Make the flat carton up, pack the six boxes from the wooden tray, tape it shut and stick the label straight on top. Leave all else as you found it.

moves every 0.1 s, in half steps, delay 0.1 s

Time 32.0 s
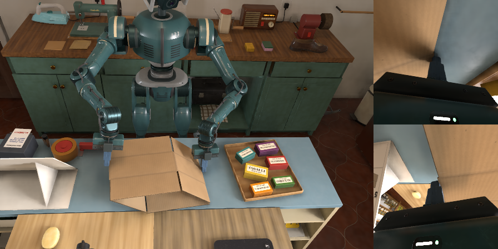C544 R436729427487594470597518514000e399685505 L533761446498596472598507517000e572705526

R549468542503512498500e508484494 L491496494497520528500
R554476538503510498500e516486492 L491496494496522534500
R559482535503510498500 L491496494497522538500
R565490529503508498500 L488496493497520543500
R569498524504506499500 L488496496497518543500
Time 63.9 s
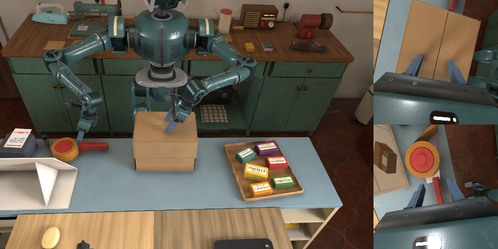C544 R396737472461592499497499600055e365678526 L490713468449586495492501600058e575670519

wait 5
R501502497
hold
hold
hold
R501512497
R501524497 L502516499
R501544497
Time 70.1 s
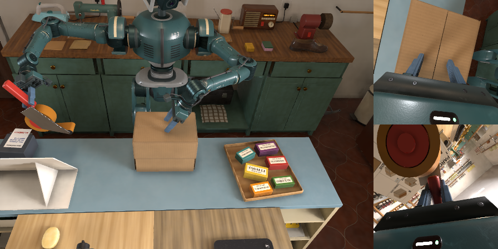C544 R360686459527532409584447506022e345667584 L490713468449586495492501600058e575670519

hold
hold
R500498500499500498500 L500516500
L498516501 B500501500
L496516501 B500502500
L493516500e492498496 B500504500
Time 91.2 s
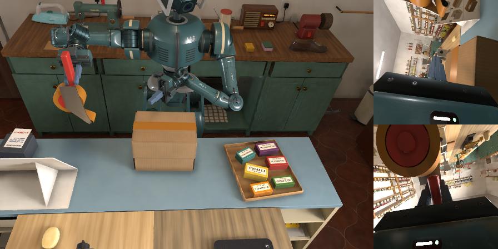C544 R406653453504539408600499504022e361665556 L469694483441509420506600507000e568725525

B503475500
B502480500
B501486500
B501492500
hold
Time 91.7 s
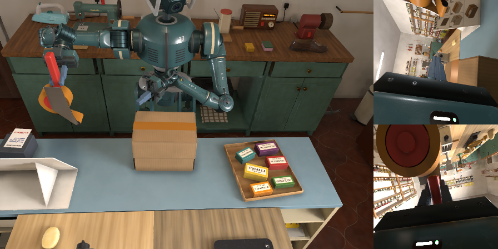C544 R396653451504539408600499504022e352665555 L459694481441509420506600507000e559725523

hold
hold
hold
hold
hold
hold
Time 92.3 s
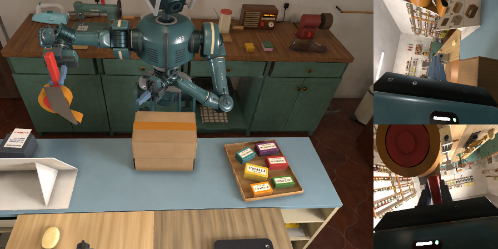C544 R397653451504539408600499504022e352665554 L459694481441509420505600507000e558725523

R502512503503496505500
R502532506509490511500
R504560509518482519500
R504580514525474527500
R506594516530470531500 L506496501
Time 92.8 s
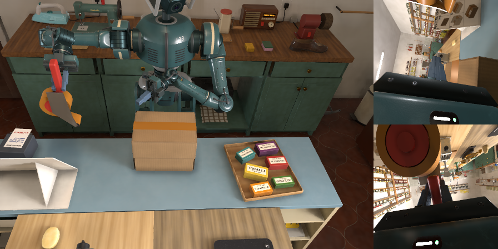C544 R397662453508548413599509514022e352666556 L459694481441509420506600507000e558725523

R505598518531470532500 L514490500
R505600518531470532500 L527482501
R503598519531468532500 L537474502
R503596519532468534500 L544470502e537480495
R503588519532468534500 L547470502e542476494
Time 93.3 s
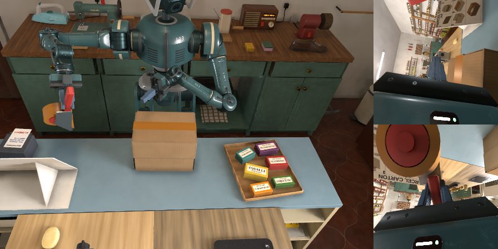C544 R398691458512575435583528549022e352668555 L467689481441509420506600507000e564722522

R503578519530470535500 L550474500503498498500e541474492
R501568519529470533500 L552482499509496492540e538470492
R499564520532468534500 L557496496519494482540e535458484
R499566520532468534500 L563510494527492475540e534450480
R499574520532470534500e513490455 L569520492533490471540e531448477
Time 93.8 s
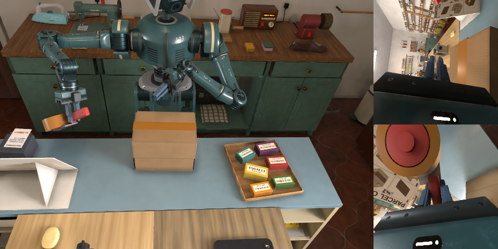C544 R398708462504591459558532575022e353666548 L479686481444522420514598517013e572715520

R497582521530470535500e517492453 L570522494536488467540e525448476
R496586519529470533500e519496449 L572522496536488467540e520448480
R496592519529470533500 L573522497536488467540
R497592517529470533500 L574522496537488466536
R497590517529470533500 L573520497537490466500e521444488
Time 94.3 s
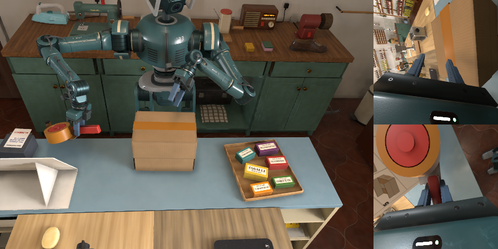C544 R397732467483597483525521594022e358666535 L498692479464560428537580548058e579702516

R496588515527472530500 L573520497537490466500e533428492
R496586515526476528500 L574518499536490467500e539420498
R498574511520482523500 L570518501534492468500e532422501
R498558508513486516500 L565516500532498469500e530428506
R498540504504492509500 L553512496527512472500e529436512
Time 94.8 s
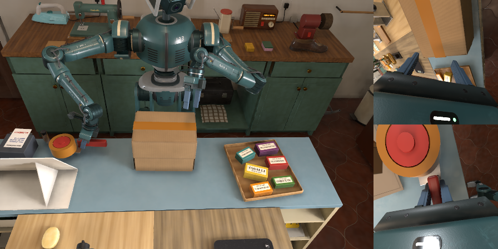C544 R396756470463593499500501600022e368671519 L519697479494588453553543573080e589681515

R499528503501498504500 L538510492522528478500e531444518
R500516500 L525510491516540485500e528454520
R500510500498500501528 L518508488514548488500e525468519
R500508500498500501500 L517508489515552490500
L516508487515552490500
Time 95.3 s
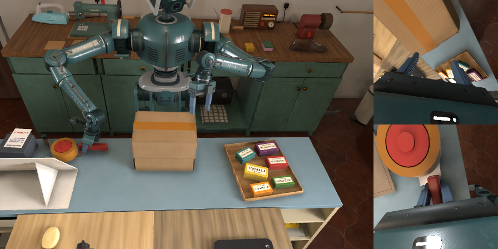C544 R396760471462592498498501600029e370672517 L525699477495594467579524557080e595671519

L516508487514552488500
R500496500 L517508489514552488500
R500480500 L515508490514554488500
R500464500 L517508489514554488500
R504446499501500497500 L517506489514552488500
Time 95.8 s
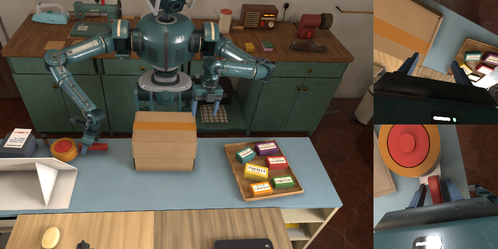C544 R396758470461592498499501600050e369672517 L530702473493598483598510516080e595672519

R512434499500500493530 L517506489514552488500e491486489
R532436498501500476500 L517506489514552488500
R553448496502500460500e489492519 L518506488511552491500e495472496
R575458491501498444500e483492525 L515510490503548498500e505480504
R592464490501498432500 L511512491496544508500
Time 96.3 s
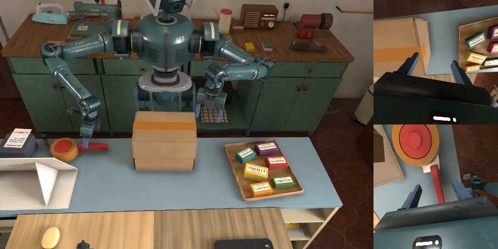C544 R407742470487599499498500600080e365667523 L534704470496600497594502466080e594667518

R597462491500500428500 L504518495488542518500
R597464491502500427500 L499520496481540522500
R599460490501498425500 L498520497481538525500
R596458489501500425500 L498518497482540527500
R590460488500500431500 L499518498482540527500
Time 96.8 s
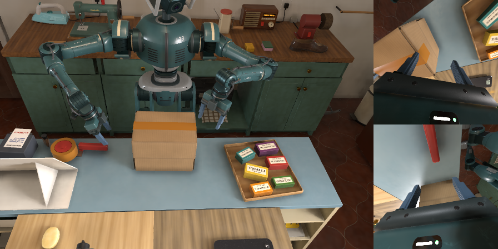C544 R430733468544590501497500600080e362670527 L534708469477597489577511437080e600672524

R583468491501500440500e504524495 L499518498482538527500
R570490494500500457500e510522486 L497518499482538527500
R553508496500500474500e510520486 L498518501480540528500
R533516500499500488500e510514486 L498518501480540528500
R519514499 L498516501482538527500
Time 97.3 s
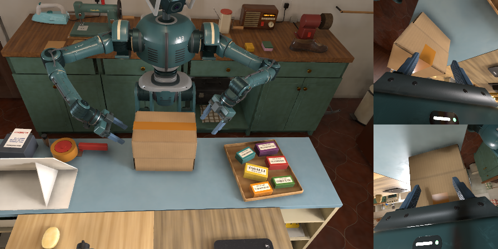C544 R448729466576565502497500600080e363676526 L534713469449585486546513412080e607680534

R509508499 L499516503482538527500
R503504501 L499518503482540527500
L499518503482538524500
L497522502483532521500
L492532503488522515500
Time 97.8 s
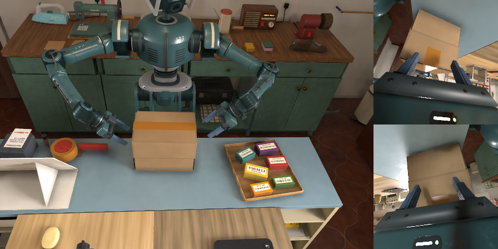C544 R450731467576565502497500600080e364677524 L534718470426567495510503400080e608689539

L489542502494512509500
L487546502498506504500
L486546500
L488536501
L493524500
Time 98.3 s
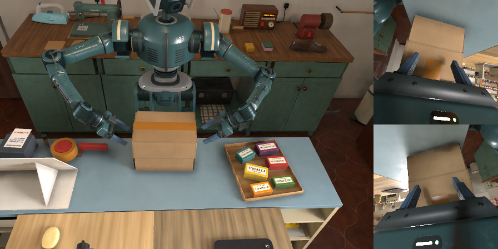C544 R450731467576565502497500600080e364677525 L531728470423564498503500400080e606694539

L497512499
hold
hold
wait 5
R503500501 L497500499
R508500502 L492500498
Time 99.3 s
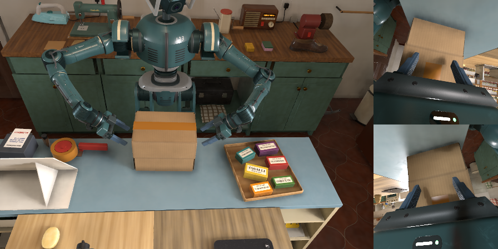C544 R450731467576565502497500600080e364677524 L530730470423564497504500400080e606695539

R516500502 L484500498
R520500501 L478500500
R520500501 L477500501
R520500501 L478500500
R516500502 L483500499
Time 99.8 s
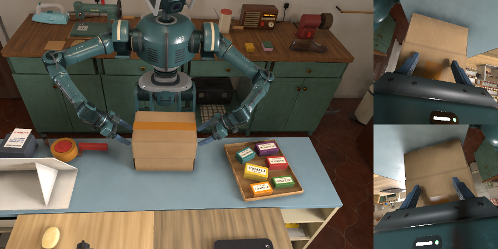C544 R454731467576565502497500600080e365677523 L525730470423564497504500400080e605696537

R510500501 L487500499
R504500499
hold
L496500501
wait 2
R504500499
R507498500502502499500 L493498500501500502500
R509490499507502496500 L493492500505500504500
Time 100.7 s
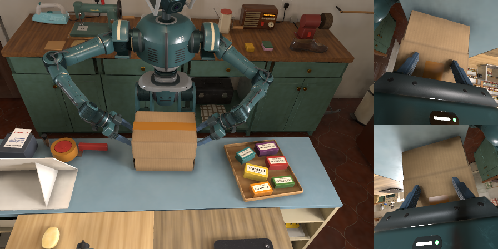C544 R456731467576565502497500600080e366677522 L524730470424564498503500400080e604696536

R510482501511502491500 L490482499511498509500
R510474501521504484500 L488472501521498517500
R510466501530504480500 L487466502529496522500
R511462498535506477500 L488464501534494526500
R512464499538508475500 L488466501537494526500
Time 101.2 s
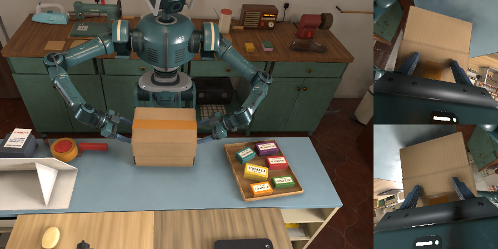C544 R456725467582556512497483599080e367678521 L523724470417555507503517402080e602697534

R513472501538510475500e508526494 L488472501537492526500
R512480499538512477500e507540500 L487478502537490526500
R512488499538512477500e508548504 L487488502537488523500e493514500
R512494499538514477500e507550507 L487494502537488523500e495514503
R512498499539516479500e506548513 L486498500537486523500
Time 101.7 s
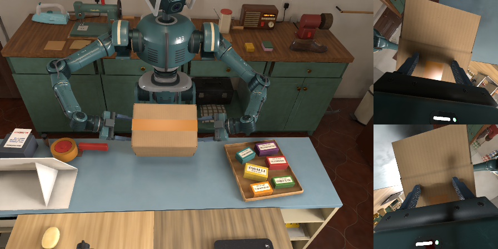C544 R456719467592532521497452587080e369686520 L523719469406532514503549413080e600700533

R511500498538518482500e504548517 L486500500536484522500
R511502498538518482500e503546519 L486502500536482522500
R511506498538520482500e504546524 L486504500538482521500e494540523
R512508497538520485500e503544527 L486506500538480518500e488548529
R511508498539522486500e503542529 L484508501537480516500e487550535
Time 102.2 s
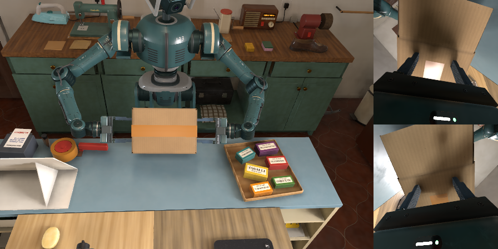C544 R456720466598510514498425566080e370698525 L522720469401510507503575434080e599706536

R511508498538522489500e500540533 L484508501537480516500e488548537
R508510497539522491500e499536534 L486508500538478513500e489544538
R507510496538522492500e497532535 L487508499537478512500e495536539
R508508497539524493500e497530538 L487508499537476512500e498530540
R508510497538524496500e496526541 L487508499537476509500e503520541
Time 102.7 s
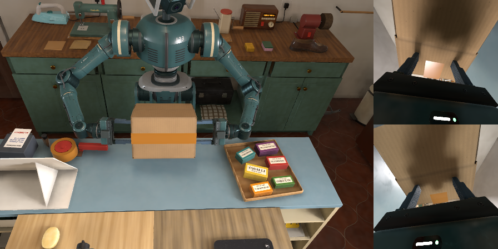C544 R456722465600497495499406533080e369709535 L522722468401497486502594467080e597718548

R505510497537524497500e495520539 L486508500538476506500e505516540
R507510496538524499500e494516538 L487508499538474506500e507512539
R508510497539524501500e493512536 L487510499538474506500
R506510498538524503500e490504533 L487508499538476503500
R506510498538522503500e488496525 L486506500539478501500
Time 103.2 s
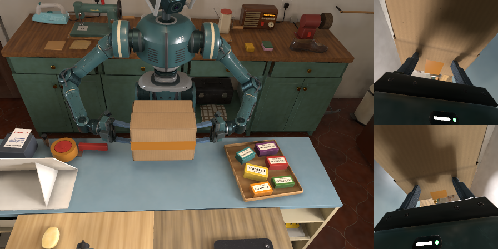C544 R454725464596500473500400499080e368713545 L521725468407500464500600501080e600719557

R506510498539520505500e487490516 L487506499539480498500
R506508498540516507500e486482507 L487506499539482498500
R506506498542512508500e481466493 L487504499542484498500
R506506498542510508500 L486504500542488498500
R506508498544508509500 L486506500545492499500
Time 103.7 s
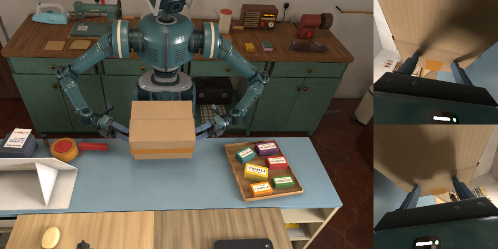C544 R453726462591516462501407463080e363707546 L521726467414517452498593537080e608707557

R507510500544506509500 L486506500545492499500
R507510500544504509500 L487506499545494499500
R507510503545504506500 L488508501547494498500
R508512502546504508500 L490510499547494498500
R508514502544504509500 L490512499547494498500
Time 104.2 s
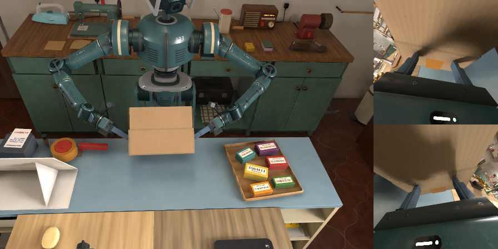C544 R453729461587537467504429430080e361696539 L520729467418537457495571570080e611694548

R508516502544504509500 L490514499545494496500e493466461
R508518502546502508500 L490516499545496496500e491470461
R508522502546502508500 L490522499547496498500
R508528502544502509500 L491526501547496498500
R508534502543502507500 L493532500544498497500
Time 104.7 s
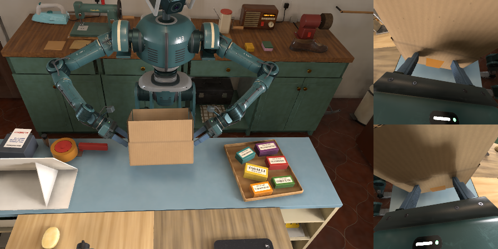C544 R452734461582554481506459409080e363693533 L520734466421554471494541591080e610688541

R508538502542502508500e526502459 L493536500543498496500
R508542502538502506500 L491542501538498496500
R508540502530502506500 L491542501531498499500
R508536502519502504500 L491536501519500499500
R508530502510500501500 L490526499510500501500
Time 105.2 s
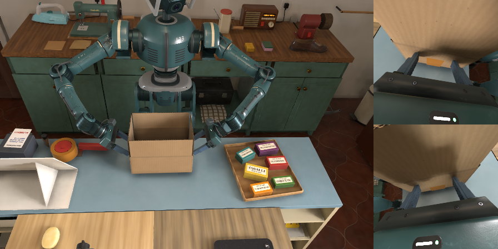C544 R452743461577564499507491401080e368694524 L520744466423563489493510599080e604689533

R508520502 L488514501
R508516502500502500500 L489514502
R508514502
L491508501
hold
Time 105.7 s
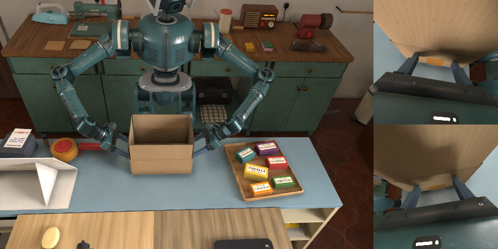C544 R452746461577564501507493400080e370696523 L520746466423563490493507600080e603691532

hold
R504504499 L496504501
R498500501 L501500502
R488494501 L511494502
R477484498 L523484502
R474466498 L528464503
R474450498 L527448501
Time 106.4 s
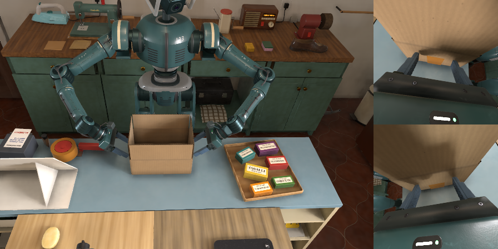C544 R449744461577564500506493400080e368694525 L523744467423563490493507600080e605689534

R478438500499498503500 L527436504499502498500
R481432501497494507500 L531434511498508494500
R486442500494486516500 L547444524494518487500e520460520
R486456500491478525500 L565460536488528479500
R487468502487470535500 L579472546487536473500
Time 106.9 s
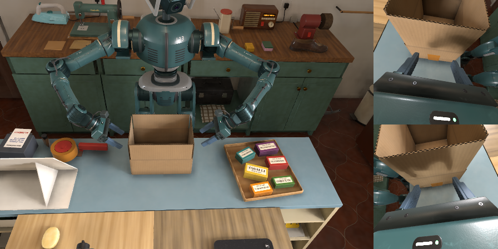C544 R444729461572570503514490401080e366687524 L533728470427568494502511599080e610680540

R487474502486468540500e519462463 L584478550486540468500
R486476500484466542500e522466464 L589480551486542468500
R484474498484466542500e523466466 L589480551483542468500
R486474500486466540500 L589480551483542468500
R486474500486464540500 L589480551485544467500
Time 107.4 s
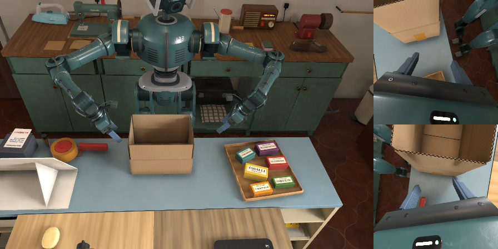C544 R440722461541591508546488412080e372678515 L555722483448585506541518589080e615673550

R488474501485462536500 L591480550485544467500
R491474504486458529500 L591478547485542467500
R497474509489452519500 L591478547485542467500
R500474514492448513500 L590476546485542467500
R504476517492448510500 L588478545486540468500
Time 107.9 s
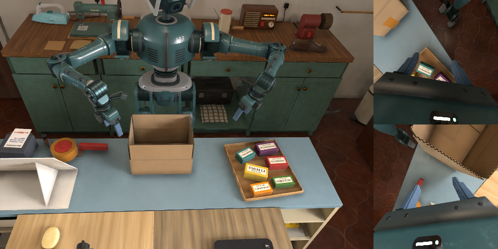C544 R438715462514599506575493434080e376673510 L576717495475597507573514567080e618671560

R504474517493448507500 L581478542487538470500
R504474517493446507500 L563482533490530478500
R503476515493446507500 L542488520493520486500
R502478513494448509500 L520496508497510492500
R503478512496452508500e503482498 L507498503
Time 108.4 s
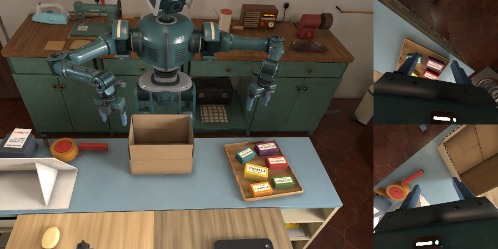C544 R439708467504600503598497482080e378670509 L595712505499600500591501541080e620669575

R502482511496462505500
R502488506497476502500 L500500500
R499494503498488501500
hold
hold
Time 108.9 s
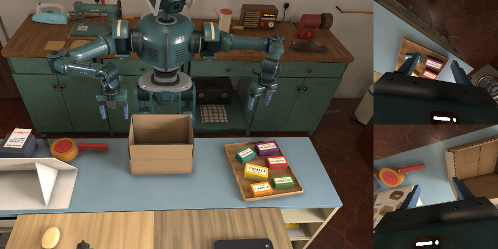C544 R439705468500600500600500507080e378668509 L595712505500600500591500541080e620669575

hold
B499504496
B499509489
B498516480
R503500501 B497522472
B496527466
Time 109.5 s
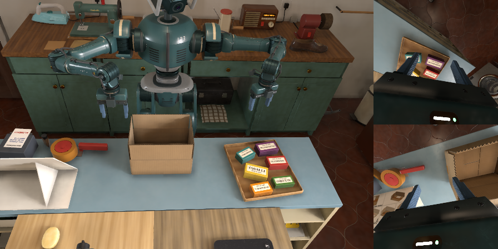C544 R439705471500600500600500503080e380668516 L596712501500600500593500537080e625669569

B496531461
B496534457
B496536455
B496537454
B496536455
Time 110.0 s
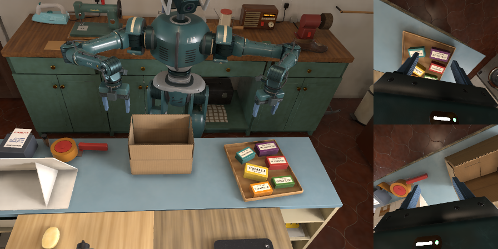C544 R439705482500600500599500488080e388668536 L600712488500600500597500523080e639669550

B497533458
B497529463
B497525468
B497520475
B498514483
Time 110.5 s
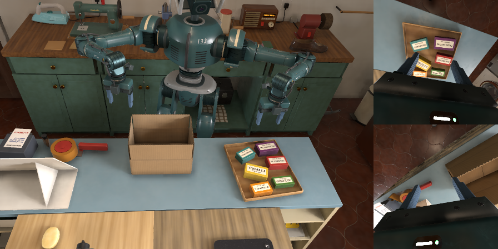C544 R441705491500600500597500475080e396668549 L601712476500600500599500510080e647669535

B499507491
hold
hold
hold
hold
